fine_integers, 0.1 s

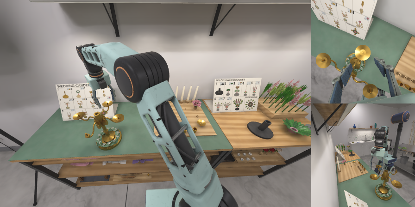R 511 408 282, 12 8 -99, 67 -75 2, 80. Base. Camera 5 131 677, 76 -3 -64, -4 -100 0
51094,40811,28242,-29007,-11085,-2189,8046,0,0,0

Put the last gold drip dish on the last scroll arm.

52781,35833,26942,-29375,-10356,-2027,8044,3,0,0
